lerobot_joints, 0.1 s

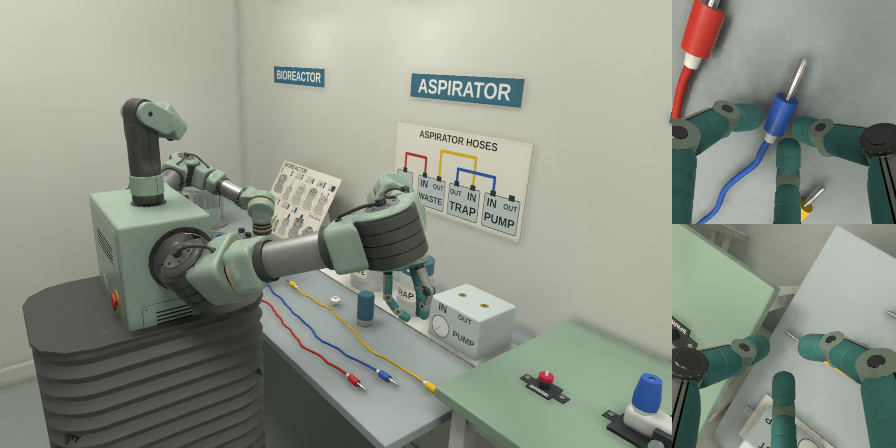R joints 126 55 -117 116 -132 131 97, 421 -384 205, 0 -40 -91, 0 91 -40, 25, tips 0 -20 147, 18 10 147, -18 10 147. L joints 101 58 -117 116 -117 85 94, 426 306 14, 0 0 -100, 48 88 0, 19, tips 0 15 143, 25 -11 146, -10 -2 144. Torso joints 256. Base. Camera -219 -1017 679, 54 78 -31, 82 -57 2
{"right_j1.pos": 126.2, "right_j2.pos": 55.0, "right_j3.pos": -117.1, "right_j4.pos": 116.0, "right_j5.pos": -132.3, "right_j6.pos": 131.3, "right_j7.pos": 96.5, "right_grip.pos": 17, "right_thumb_x.pos": 0.0, "right_thumb_y.pos": -20.4, "right_thumb_z.pos": 147.0, "right_index_x.pos": 17.6, "right_index_y.pos": 9.9, "right_index_z.pos": 146.8, "right_middle_x.pos": -17.6, "right_middle_y.pos": 9.9, "right_middle_z.pos": 146.8, "left_j1.pos": 101.0, "left_j2.pos": 58.0, "left_j3.pos": -117.0, "left_j4.pos": 116.3, "left_j5.pos": -117.4, "left_j6.pos": 84.7, "left_j7.pos": 94.1, "left_grip.pos": 13, "left_thumb_x.pos": 0.0, "left_thumb_y.pos": 15.1, "left_thumb_z.pos": 143.1, "left_index_x.pos": 24.6, "left_index_y.pos": -11.0, "left_index_z.pos": 145.8, "left_middle_x.pos": -9.9, "left_middle_y.pos": -1.8, "left_middle_z.pos": 144.2, "t1.pos": 256.3, "forward.pos": 0.0, "left.pos": 0.0, "turn_left.pos": 0.0}

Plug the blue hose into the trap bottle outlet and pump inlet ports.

{"right_j1.pos": 116.8, "right_j2.pos": 43.6, "right_j3.pos": -115.6, "right_j4.pos": 120.2, "right_j5.pos": -135.7, "right_j6.pos": 132.8, "right_j7.pos": 111.5, "right_grip.pos": 18, "right_thumb_x.pos": 0.0, "right_thumb_y.pos": -20.8, "right_thumb_z.pos": 147.0, "right_index_x.pos": 18.0, "right_index_y.pos": 10.4, "right_index_z.pos": 147.0, "right_middle_x.pos": -17.9, "right_middle_y.pos": 10.4, "right_middle_z.pos": 147.0, "left_j1.pos": 104.3, "left_j2.pos": 56.4, "left_j3.pos": -117.1, "left_j4.pos": 118.0, "left_j5.pos": -118.4, "left_j6.pos": 89.4, "left_j7.pos": 96.3, "left_grip.pos": 20, "left_thumb_x.pos": 0.0, "left_thumb_y.pos": 20.7, "left_thumb_z.pos": 145.6, "left_index_x.pos": 22.0, "left_index_y.pos": -11.5, "left_index_z.pos": 146.3, "left_middle_x.pos": -19.1, "left_middle_y.pos": -9.9, "left_middle_z.pos": 145.7, "t1.pos": 256.3, "forward.pos": 0.0, "left.pos": -0.2, "turn_left.pos": 0.0}
